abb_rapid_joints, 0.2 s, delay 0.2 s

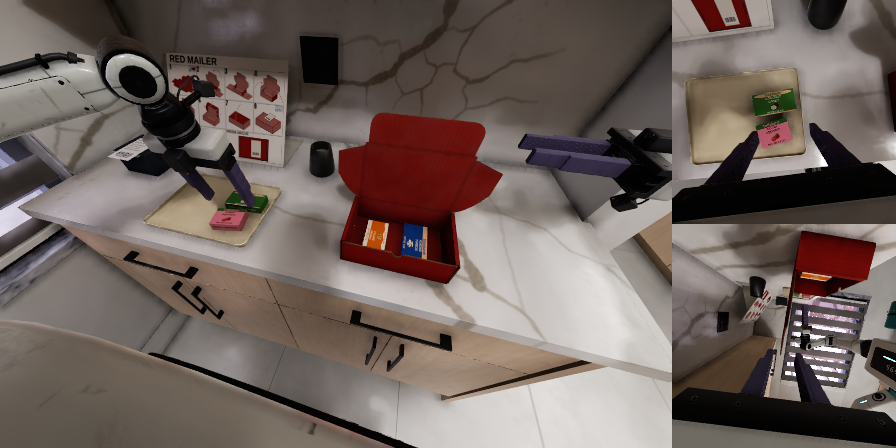R joints 66 45 -49 55 152 -89 98, 564 -198 1155, -1 100 0, -100 -1 0, 39. L joints 108 74 -98 113 90 -87 42, 449 361 1014, 21 1 -98, 5 -100 0, 93. Torso joints 379. Base. Head 16 48. Camera 146 22 1346, 65 19 -74, 28 -96 0
T_ROB_R: MoveAbsJ [66.3,44.7,-49.3,54.6,152.3,-88.6,98.5], vmax, fine, tool0;
T_ROB_R: g_MoveTo 38.8;
T_ROB_L: MoveAbsJ [107.7,73.6,-98.4,113.2,89.9,-86.9,42.4], vmax, fine, tool0;
T_ROB_L: g_MoveTo 93.1;
Set_torso [378.8];
Set_base [0.0,0.0,0.0];
Set_head [16.0,47.8];

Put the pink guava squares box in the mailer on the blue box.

T_ROB_R: MoveAbsJ [66.3,44.8,-49.4,54.8,152.3,-88.4,98.5], vmax, fine, tool0;
T_ROB_L: MoveAbsJ [107.2,76.5,-98.1,111.9,89.3,-87.3,38.7], vmax, fine, tool0;
Set_base [0.0,0.1,0.0];
